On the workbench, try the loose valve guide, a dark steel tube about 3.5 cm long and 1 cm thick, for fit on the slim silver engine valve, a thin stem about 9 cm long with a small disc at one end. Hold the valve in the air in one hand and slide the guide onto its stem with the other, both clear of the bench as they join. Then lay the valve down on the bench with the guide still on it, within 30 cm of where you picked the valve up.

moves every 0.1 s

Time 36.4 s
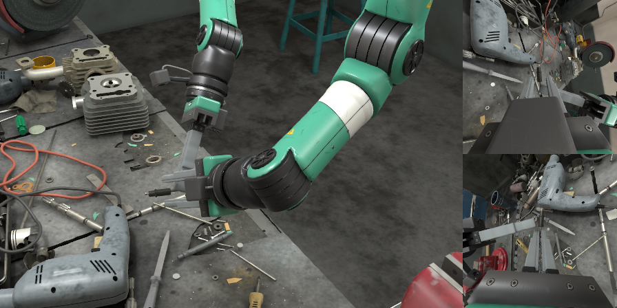C537 R483646423476569431469562573002e495584523 L480642419439556556487423563026e554583424

R497508511505500502500 L520477481
R493517525511500504500 L521475481
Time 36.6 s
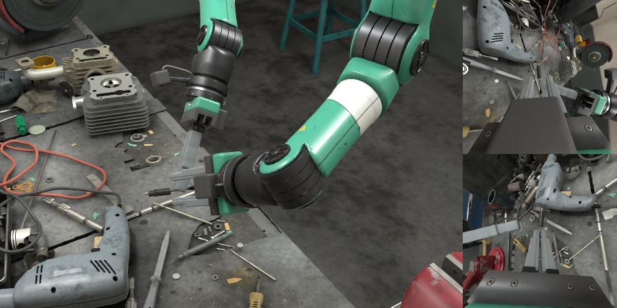C537 R483647425475570434469559574002e495584523 L483638415439556556487423563026e556583424

R489526539517501506500 L519477484
R485533553522501509500 L513484490
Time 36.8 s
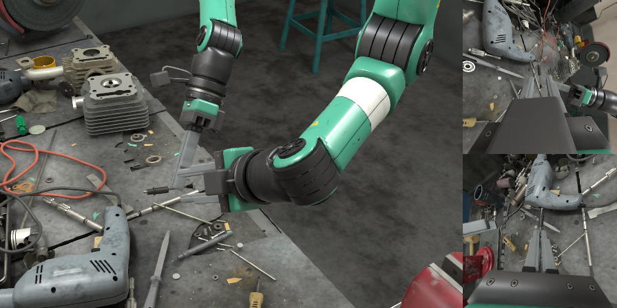C537 R481652432472576441467550580002e495583525 L487634413439556556487423563026e557583424

R483534562525501510500 L507491494
R482532567527500510500
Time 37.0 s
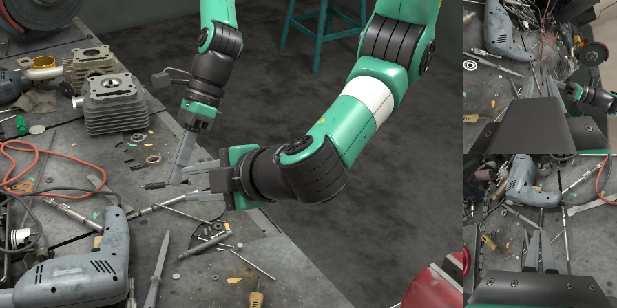C537 R478658443467582453465535587002e495583527 L488633412439556556487423563026e558583424

R482528569528500509500 L501499499
R484525563526500508500
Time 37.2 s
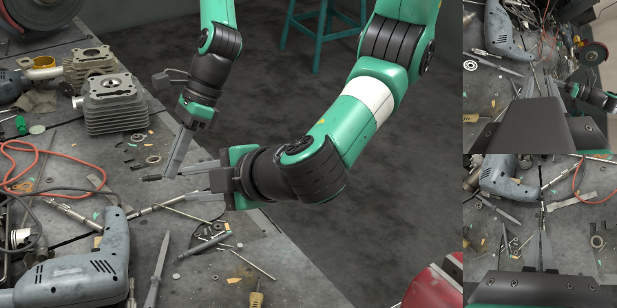C537 R475663455463587467463518591002e495582529 L488633412439556556487423563026e558583424

R486524554522500505500
R491526538516500501500
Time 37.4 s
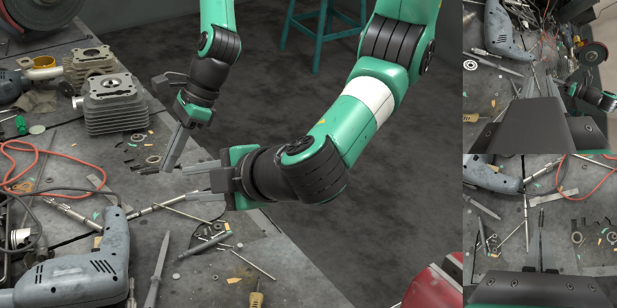C537 R472667464460589479462506593002e495582530 L488633412439556556487423562026e558583424

R495528522511500498500
R498526509506500496500
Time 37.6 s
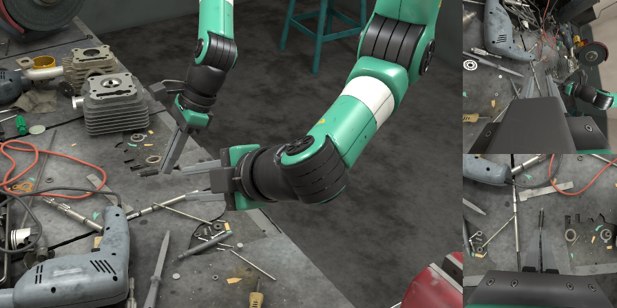C537 R472672468461591484463500593002e496582529 L488633412439556556487423562026e558583424

R499522503503500495500
R500516500
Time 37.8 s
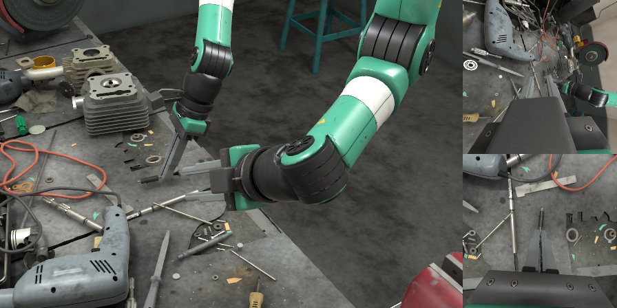C537 R471676468464592486463500593002e497583526 L488633412439556556487423563026e558583424

R500511500501500497500
R501506499
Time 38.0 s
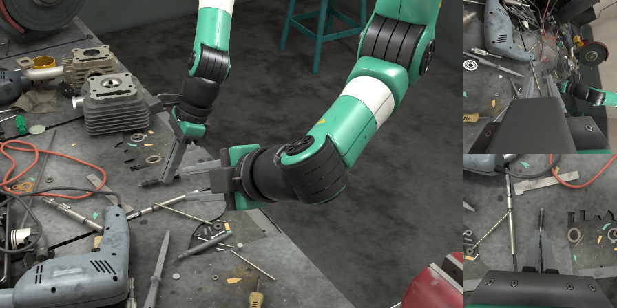C537 R471678468466593486463500593002e497583525 L488633412439556556487423563026e558583424

R500503499
hold
